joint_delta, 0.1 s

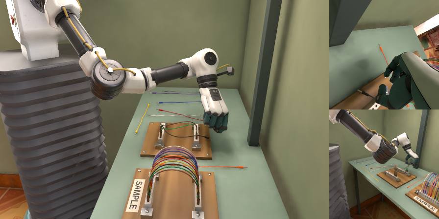R joints 6 48 87 17 -102 90, 340 -597 61, -12 13 -99, -16 -98 -11, 9, tips 17 30 107, 18 64 108, 6 43 74, -10 40 66, -22 39 59. Torso joints 366. Base. Camera -226 -1153 513, 51 74 -44, 82 -57 -1

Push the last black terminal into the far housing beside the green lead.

R570458427488478400500t500500500i500500499m500500500r500500500l500500499 B500500500
